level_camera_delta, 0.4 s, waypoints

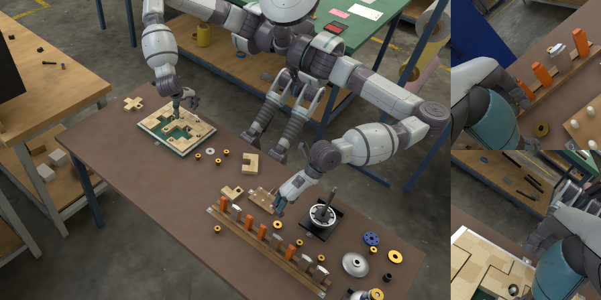R -124 1175 1331, -1 100 0, 63 1 77, 79, tips 21 8 153, 30 108 155, 5 108 155. L 294 1128 773, 0 100 0, 76 0 64, 49, tips 21 -23 153, 30 -92 155, 5 -92 155. Base. Camera 1243, 4 73 68, 100 -6 0

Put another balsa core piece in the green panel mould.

R508488494500502500512t500493500i500507500m500507500 L500499500500500500501t500500500i500500500m500500500 B500500500
